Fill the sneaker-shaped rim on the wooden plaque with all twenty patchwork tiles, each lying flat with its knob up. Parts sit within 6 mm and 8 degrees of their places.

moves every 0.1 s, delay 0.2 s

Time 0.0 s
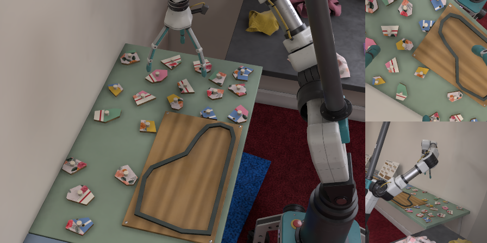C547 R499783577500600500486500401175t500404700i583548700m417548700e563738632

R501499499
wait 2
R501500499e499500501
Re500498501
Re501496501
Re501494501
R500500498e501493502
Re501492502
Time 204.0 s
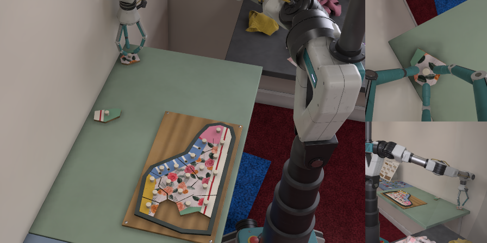C547 R453843662496600501533502406029t500479699i518510700m482511700e538754643

R497517502t500502500i499499500m502499500
R498512501
R498508502
R498505502
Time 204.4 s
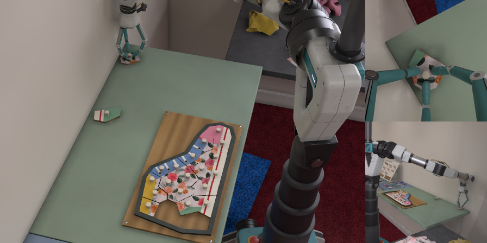C547 R453849662497600501533502406023t500482699i516509699m485509699e537756642

hold
hold
Rt500502500i498499500m503498500
Rt500505500i496498500m505497500
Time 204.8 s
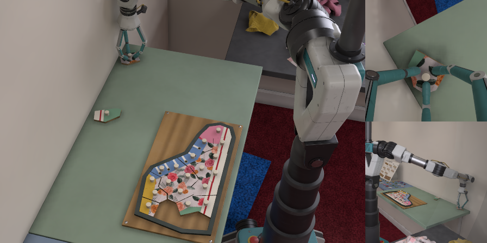C547 R453849662496600501533502406024t500482699i516509699m484509700e537756641

hold
Rt500505500i496498500m505497500
Rt500505500i496498500m505497500
Ri496498500m505497500
Rt500499500i499500500m501499500
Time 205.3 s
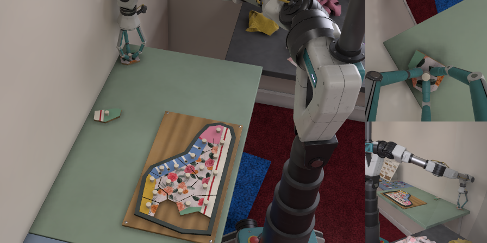C547 R453849662496600501533502406013t500487699i512507699m490506700e537756641

Rt500504498i495497498m506496497
Rt500506497i493496497m508495496
Rt500507498
hold
hold
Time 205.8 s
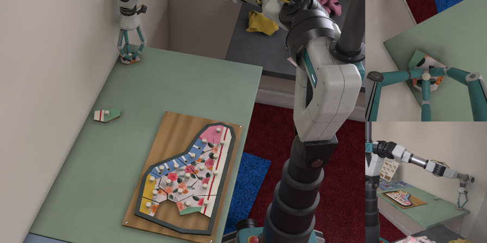C547 R453849662496600501533502406010t500488699i510506699m491505700e537756641

R498492501
R498481500
R499472495
R502471487
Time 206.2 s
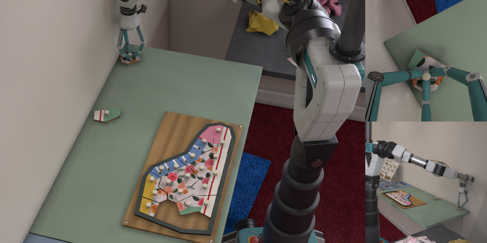C547 R452845662496600501533503406009t500489699i510506699m491505700e537755642

R505476473499500499500
R508482458499499499500
R511490443499495499500
R513495433500489499500
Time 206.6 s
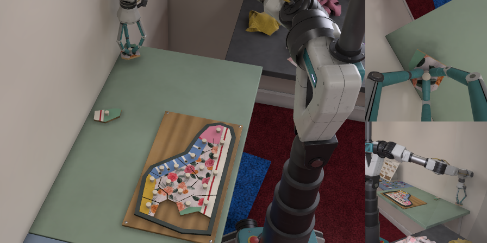C547 R454837654496600501534502406009t500489699i510506699m491505700e542751646

R515499427500478498500
R515500426500468498500
R515500426500457498500e502494502
R515500426500450499500
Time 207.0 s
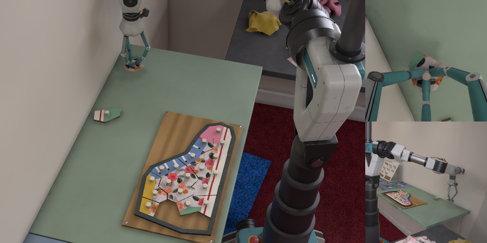C547 R460836627497600502558503418009t500489699i510506699m491505700e545749647

R515499426500446499500
R516500425500444498500
R515500426501444498500
R514501425501443498500
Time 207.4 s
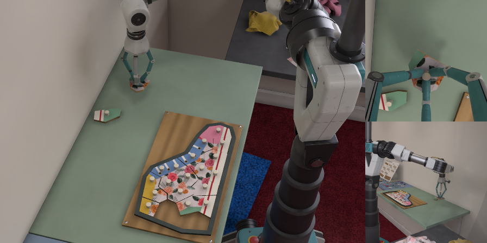C547 R465835605498600501592503460009t500489699i510506699m491505700e542750646

R515501426500444499500
R515501426500444499500
R515501426500444499500
R515502425500444499500
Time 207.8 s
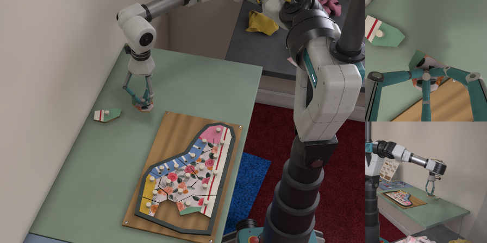C547 R471834576498600501594501533009t500489699i510506699m491505700e534755640

R515502425500444499500
R515502425500444499500
R516502426500443499500i494495497e459511458
R515502426500443499500
